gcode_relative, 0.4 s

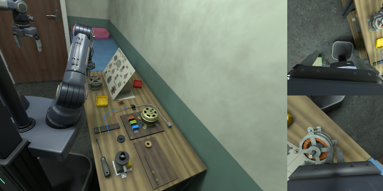R 570 -65 96, 0 0 -100, 25 97 0, 9. L 381 203 340, 0 0 -100, 0 -100 0, 110. Base. Camera -442 -504 780, 79 -4 -61, 9 -98 18

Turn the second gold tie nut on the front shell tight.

T1 G91 G1 X-0.1 Y0.5 Z-0.4 A-0.5 B-0.5 C-48.2 S0.0
